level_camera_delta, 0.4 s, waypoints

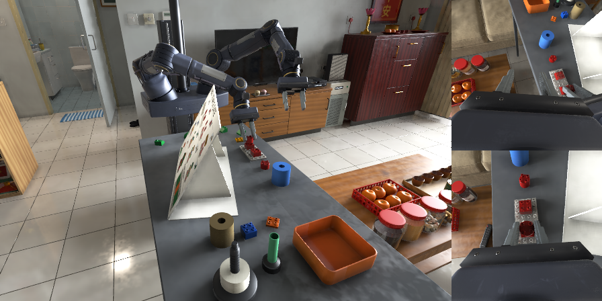R 88 429 923, 20 76 -62, -95 0 -31, 30. L 260 305 930, 1 69 -72, -100 0 -1, 54. Base. Camera 483, -1 47 88, 100 2 0

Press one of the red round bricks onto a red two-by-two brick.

R501505500501500500470 L500499501501499500500 B500500500
